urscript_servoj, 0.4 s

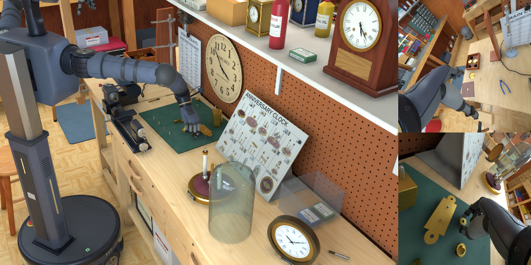R joints 86 77 -123 97 64 -86 152, 356 -564 25, 0 0 -100, -54 -84 0, 6, tips 15 33 124, 16 65 125, 7 43 70, -10 41 62, -21 40 55. L joints 108 43 -72 102 78 -98 56, 541 175 456, 0 0 -100, -100 0 0, 96, tips 15 12 123, 21 -106 124, 4 -106 125, -13 -107 122, -28 -104 102. Torso joints 720. Base. Camera -1114 -1381 1111, 74 40 -54, 48 -88 0
servoj([1.5047, 1.3436, -2.1387, 1.6879, 1.1110, -1.5008, 2.6543]) # right
rq_move(239) # right
set_thumb([0.015, 0.033, 0.124]) # right
set_index([0.016, 0.065, 0.125]) # right
set_middle([0.007, 0.043, 0.070]) # right
set_ring([-0.010, 0.041, 0.062]) # right
set_little([-0.021, 0.040, 0.055]) # right
servoj([1.8921, 0.7464, -1.2483, 1.7801, 1.3582, -1.7127, 0.9804]) # left
rq_move(0) # left
set_thumb([0.015, 0.012, 0.123]) # left
set_index([0.021, -0.106, 0.124]) # left
set_middle([0.004, -0.106, 0.125]) # left
set_ring([-0.013, -0.107, 0.122]) # left
set_little([-0.028, -0.104, 0.102]) # left
set_torso([0.720])
set_base([0.000, 0.000, 0.0000])

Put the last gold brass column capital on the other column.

servoj([1.5480, 1.3862, -2.1053, 1.7338, 1.1083, -1.5717, 2.6242]) # right
rq_move(255) # right
set_thumb([0.016, 0.044, 0.120]) # right
set_index([0.017, 0.052, 0.121]) # right
set_middle([0.007, 0.043, 0.065]) # right
set_ring([-0.010, 0.041, 0.058]) # right
set_little([-0.020, 0.040, 0.052]) # right
set_base([0.000, 0.000, -0.0003])
